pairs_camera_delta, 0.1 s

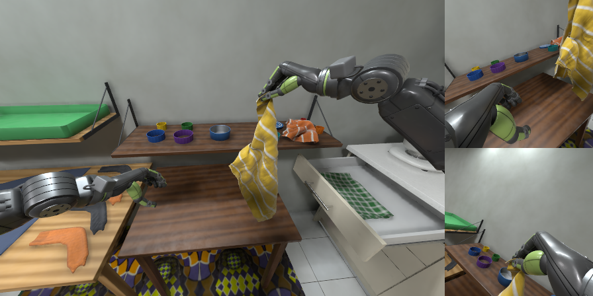R 119 -147 418, -59 36 73, -30 -93 21, 0, tips 16 43 125, 21 52 126, 3 46 126, -13 47 122, -27 48 109. L -200 140 457, 45 67 59, -12 69 -71, 50, tips 15 -14 124, 21 -79 126, 4 -80 125, -13 -80 122, -28 -81 110. Base. Head -6 32. Camera 1454, 0 -85 -53

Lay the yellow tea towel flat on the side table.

R: position x=+0 y=+0 z=+0 grip=+1 thumb thumb_x=+1 thumb_y=+17 thumb_z=-7 index index_x=-1 index_y=-13 index_z=-5 middle middle_x=+1 middle_y=-4 middle_z=-2 ring ring_x=+0 ring_y=+0 ring_z=+0 little little_x=+0 little_y=+0 little_z=+0 | L: position x=+33 y=-34 z=-4 rotation rx=-2.1 ry=+1.9 rz=-5.9 grip=-1 thumb thumb_x=+0 thumb_y=+0 thumb_z=+0 index index_x=+0 index_y=+0 index_z=+0 middle middle_x=+0 middle_y=+1 middle_z=+0 ring ring_x=+0 ring_y=+0 ring_z=+0 little little_x=+0 little_y=+0 little_z=+0 | base forward=+0 left=+0 turn_left=+0.0 | head pan=-0.1 tilt=+0.0
